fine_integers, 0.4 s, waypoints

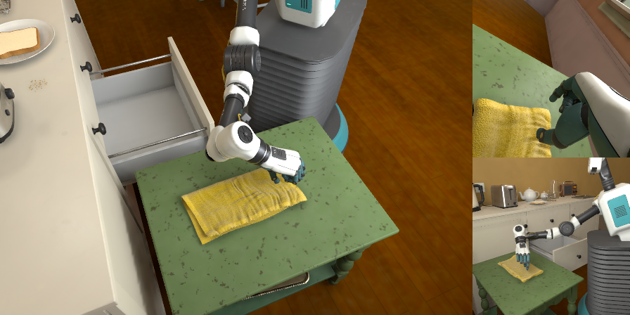R 575 187 609, -5 22 -97, -49 84 22, 32, tips 15 14 125, 15 79 126, 6 44 74, -10 40 66, -21 39 60. Camera 1096 311 1383, -53 -29 -80, -48 88 0
57491,18739,60873,-8033,30011,3598,3197,1454,1444,12480,1529,7904,12567,623,4378,7409,-1025,3998,6605,-2126,3922,5973

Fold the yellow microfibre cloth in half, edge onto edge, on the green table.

56821,16813,60986,-12656,27269,2220,3251,1468,1416,12480,1531,7976,12565,621,4379,7420,-1031,3999,6595,-2178,3902,5915
